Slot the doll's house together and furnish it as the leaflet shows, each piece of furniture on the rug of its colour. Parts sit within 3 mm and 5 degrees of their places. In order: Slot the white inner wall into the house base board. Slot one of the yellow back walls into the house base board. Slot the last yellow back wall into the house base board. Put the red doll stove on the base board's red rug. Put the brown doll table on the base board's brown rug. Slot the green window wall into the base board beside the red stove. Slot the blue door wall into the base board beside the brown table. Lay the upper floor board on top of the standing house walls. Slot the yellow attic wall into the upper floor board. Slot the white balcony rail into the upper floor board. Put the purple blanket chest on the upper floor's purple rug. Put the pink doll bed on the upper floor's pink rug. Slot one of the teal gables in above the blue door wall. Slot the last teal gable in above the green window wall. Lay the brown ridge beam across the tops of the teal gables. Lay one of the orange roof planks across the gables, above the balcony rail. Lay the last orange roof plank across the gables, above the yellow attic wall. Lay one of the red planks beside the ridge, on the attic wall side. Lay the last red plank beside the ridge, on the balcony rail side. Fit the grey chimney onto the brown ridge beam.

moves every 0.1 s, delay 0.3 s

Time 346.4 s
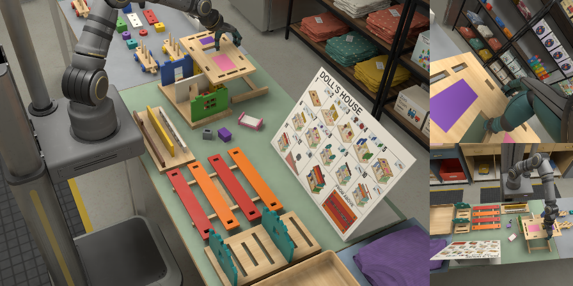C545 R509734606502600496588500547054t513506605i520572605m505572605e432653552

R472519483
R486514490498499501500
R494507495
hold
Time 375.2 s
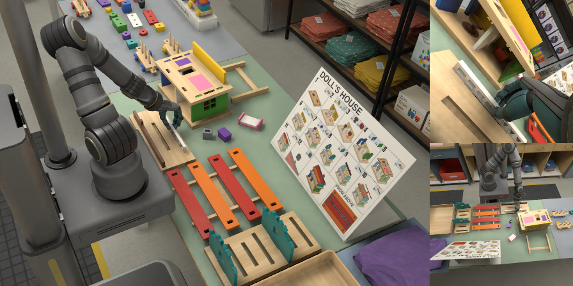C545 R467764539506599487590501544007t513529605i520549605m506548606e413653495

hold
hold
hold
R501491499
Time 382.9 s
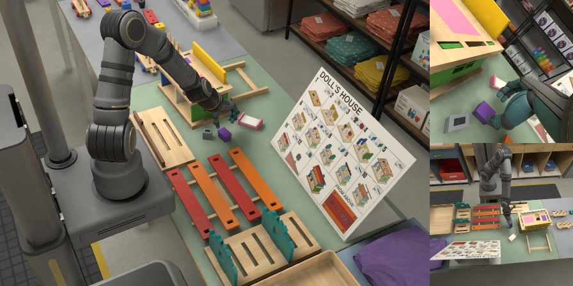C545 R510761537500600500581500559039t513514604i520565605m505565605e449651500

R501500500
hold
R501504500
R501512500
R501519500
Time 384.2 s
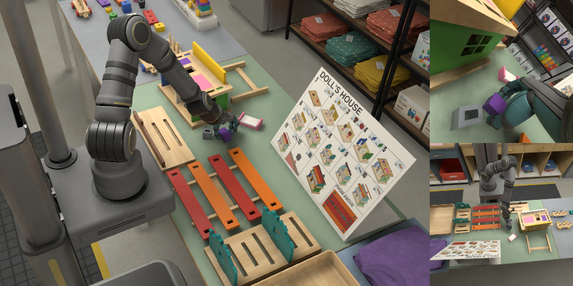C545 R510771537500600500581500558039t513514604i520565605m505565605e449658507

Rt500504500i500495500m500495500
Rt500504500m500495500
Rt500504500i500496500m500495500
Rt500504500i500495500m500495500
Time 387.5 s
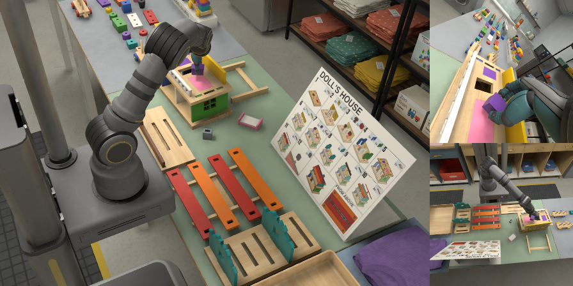C545 R486734580500600499495501600022t513521604i520556605m506556606e475652484

R480511537501475501500
R486515525501483500500
R493512513501491500500
hold
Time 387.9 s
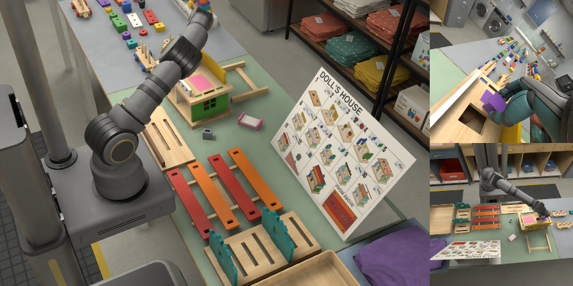C545 R475735600499600499453500588022t513521604i520556605m506556606e480674502

hold
hold
hold
hold
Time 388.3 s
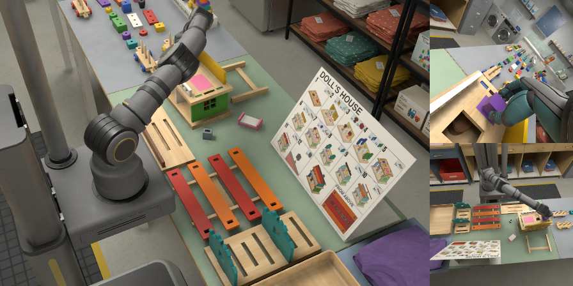C545 R473738603499600500446500584022t513521604i520556605m506556606e478679506

R500501499501500500500t499508498
R500502499501499499500
R500503499502499499500
R500503499502499499500
R500504499
R500504499
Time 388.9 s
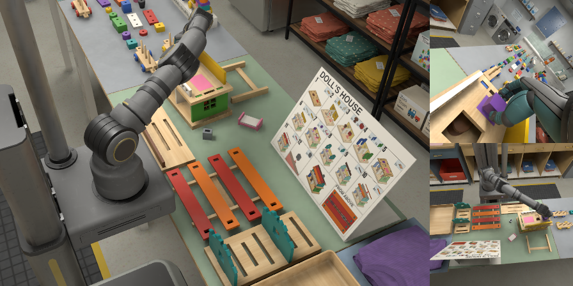C545 R473739603500600501446499584022t512521604i520556605m506556606e478679506

hold
hold
hold
hold
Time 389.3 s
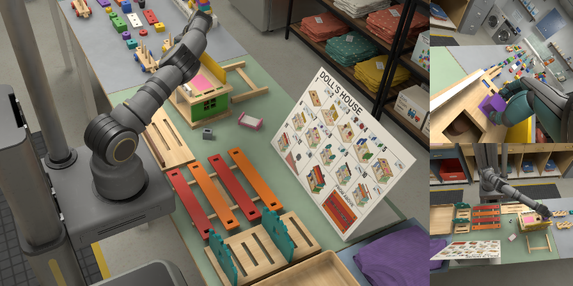C545 R473740603500600502445498584022t512521604i520556605m506556606e479680505

hold
hold
R500500499t501508499m499495498
R500500498
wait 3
Rt501506499i500498500m500496499
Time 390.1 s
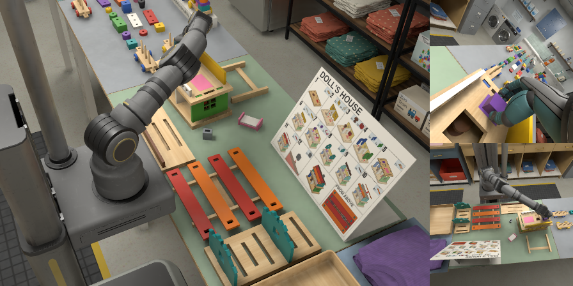C545 R473741603500600502445498584022t512521604i520556605m505555605e479680505

Rt500502500i500499500m500499500
Rt500499500i500501500m500501500
Rt500499500i500501500m500501500
Rt500498500i500502500m500502500
Rt500498500i500503500m500502500
Rt500494500i500506500m500507500
Rt500496500
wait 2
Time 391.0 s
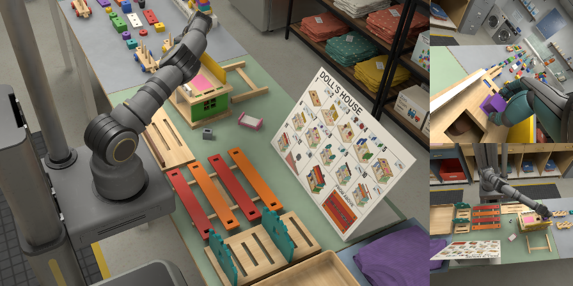C545 R473741603500600502445499584027t512519605i520558605m505558606e479680505

hold
hold
R500488499
R502477498500501499500
R509463493500504499500
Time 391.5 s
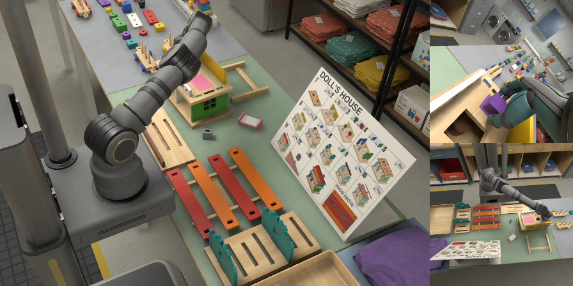C545 R473741603500600502445499584036t512515605i520563605m505564606e479680505

R519457484500509500500t501498500i500502500m500501500
R534460471500517501500t501493500i500507500m500507500
R546470460500523501500t500492500i500508500m500508500
R556484452499528501500
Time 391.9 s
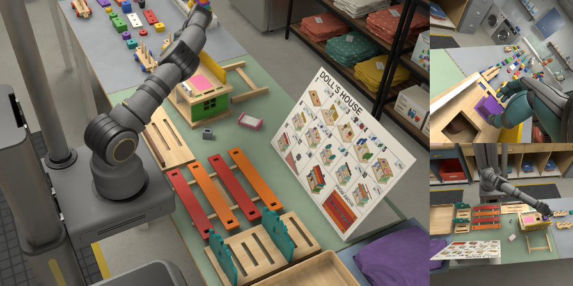C545 R474734602501600502447499585036t512515605i520564605m505564606e479677504

R560494449499530501500
R561502448499531501500
R561507447499531500500
R561513448499531500500
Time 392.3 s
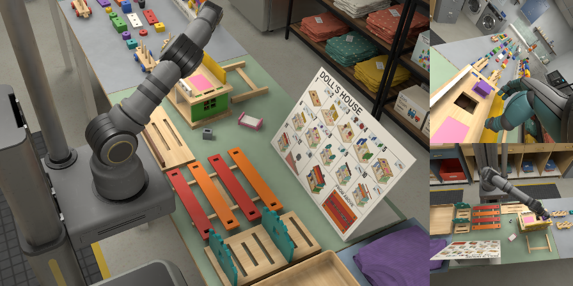C545 R489724590501600502470499595051t512508605i520571605m505572606e482664492

R560519449499531500500
R557527451500529501500
R554535454500527501500
R548547459500524500500
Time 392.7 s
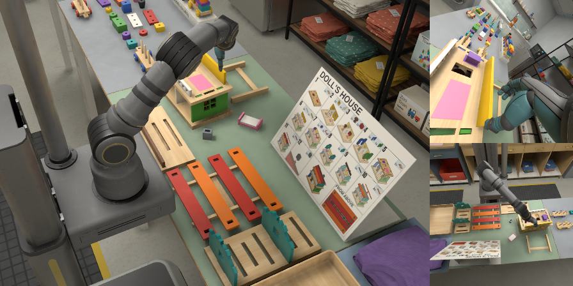C545 R511728571501600500509500600052t512507605i520572605m505572606e481654477

R540556466499520500500
R529561475499515500500
R519561483500510500500
R511553490
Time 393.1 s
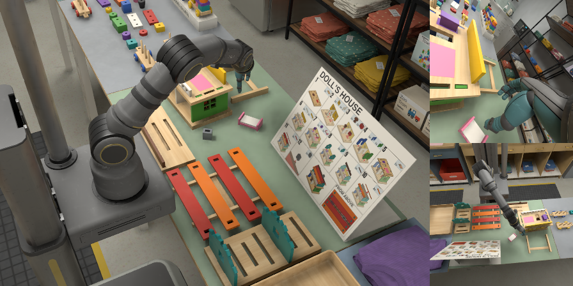C545 R526739559500600500534500594052t512507605i520572605m505572606e483654475

R505541495
R502525498
hold
hold
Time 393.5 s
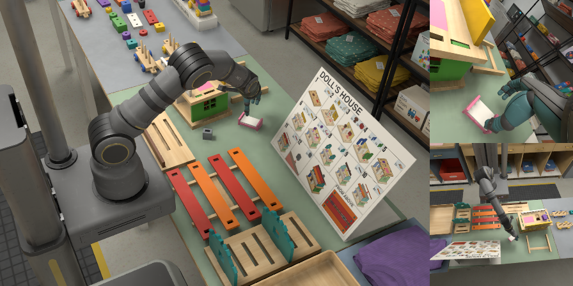C545 R532760554500600500544500590052t512507605i520572605m505572606e489663478

hold
hold
R500508500500501500500
R500517500
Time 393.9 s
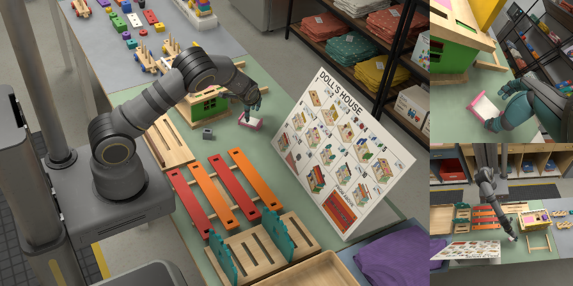C545 R532763553500600500545500590052t512507605i520572605m505572606e490665479

R500524500
R500524499500501500500
R500517499
hold
hold
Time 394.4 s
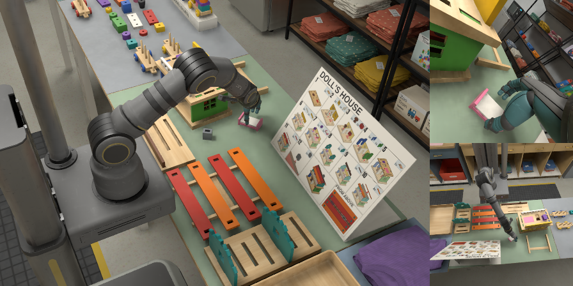C545 R532767554500600500545500589052t512507605i520572605m505572606e491667481

Rt500502500i500497500m500497500
Rt500504500i500495500m500495500
Ri500495500m500495500
R500500500t500504500i500495500m500494500
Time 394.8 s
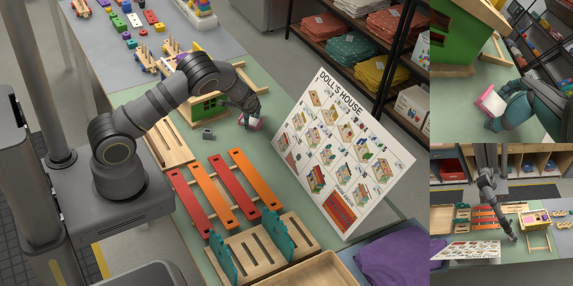C545 R532771554500600500546500589052t512507605i520572605m505572606e492670482

Rt500504500i500495500m500494500
Rt500504500i500495500m500494500
Rt500499500i500495500m500497500
Rt500502499i500499500m500498499
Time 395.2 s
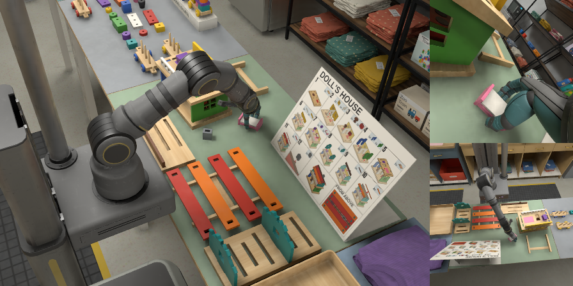C545 R532771554500600500546500589043t512511605i520566605m505567606e492670482

Rt501508499i499499500m500497499
Rt501513498i499497499m500496498
hold
Rt501512498i500494499m500493498
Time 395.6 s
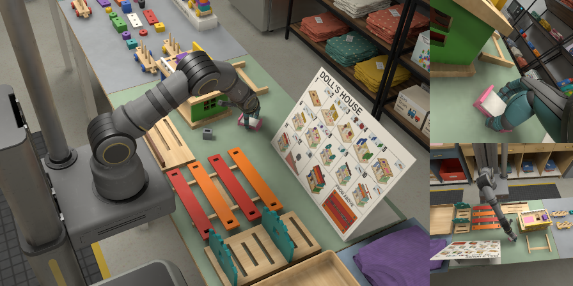C545 R532771554500600500546500589039t513511604i520563605m505563606e492670482

hold
Rt500511499
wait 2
R500489499
R500477499
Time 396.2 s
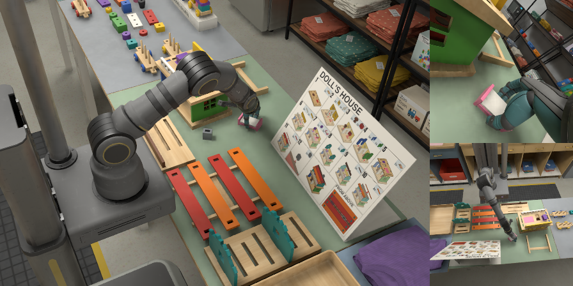C545 R532771554500600500546500589037t513513604i520563605m505563605e492670482

R499459500
R497446501500501500500
R493434503500502500500
R488428505499504500500
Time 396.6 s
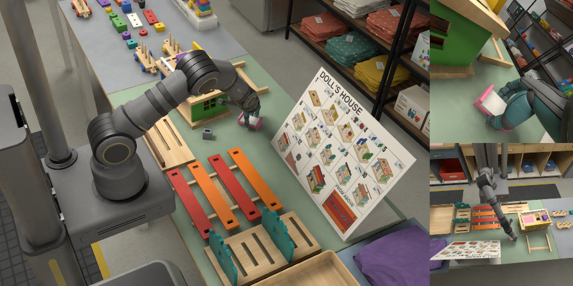C545 R532768554500600500546500589037t513512605i520563605m505562605e490666481

R481425508499507500500
R474427512500510500500
R463434517500513500500
R454442521500517501500
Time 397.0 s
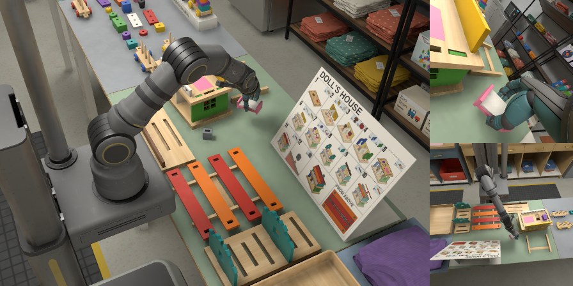C545 R530750554500600500548500588037t513512605i520563605m505562605e483657478

R444456526500521501500
R437469529501524501500e451487513
R434489531501525500500
R436508530501524500500
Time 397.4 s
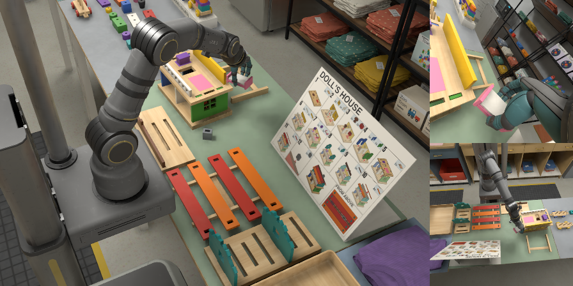C545 R520728559500600499559501581037t513512605i520563605m505562605e466645480

R449530524501519500500
R464543517501514500500
R480545509
R490538504500504500500
